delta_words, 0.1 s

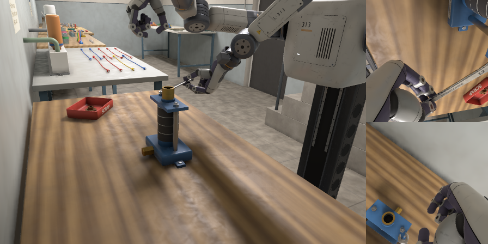R -76 66 736, 29 96 -5, -80 21 -57, 14, tips 17 26 107, 17 67 108, 6 43 74, -10 41 66, -22 39 59. L 20 210 855, -84 14 52, -17 -99 0, 0, tips 15 -39 124, 24 -51 125, 6 -52 124, -10 -43 56, -22 -42 50. Base. Camera 1136, 1 38 92, 100 -3 0

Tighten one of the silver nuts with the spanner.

R right 0 close 1t500500500i500500500m500500500r500500500l501500500 L left 2 down 2 ccw 1t506467483i495519490m498516489r500501500l500500500 B500500500
